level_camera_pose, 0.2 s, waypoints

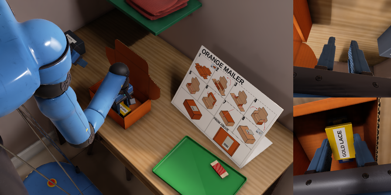R -107 1335 1018, 0 100 0, -72 0 -69, 43. L -288 1250 1205, 36 87 35, -69 0 72, 28. Base. Camera 1381, 0 78 63, 100 0 0
R473834505500600500428500431043 L428812551536587535431500572028 B500500500

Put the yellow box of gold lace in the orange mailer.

R473836505500600500428500431033
